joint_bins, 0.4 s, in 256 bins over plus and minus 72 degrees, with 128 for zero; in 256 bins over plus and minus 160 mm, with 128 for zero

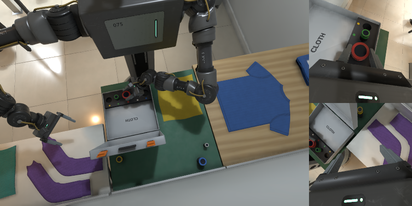R joints 113 86 -124 121 -51 6 -111, 415 -422 203, 29 41 -86, 82 -57 0, 110. L joints 54 7 -124 118 4 -51 -120, 221 -127 43, 10 -73 -67, -99 -14 0, 51. Torso joints 809. Base. Camera 601 -17 1008, -29 5 -96, 20 98 -1

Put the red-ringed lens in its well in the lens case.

128 128 128 128 128 128 128 255 126 128 127 125 130 130 126 100 128 128 128 128
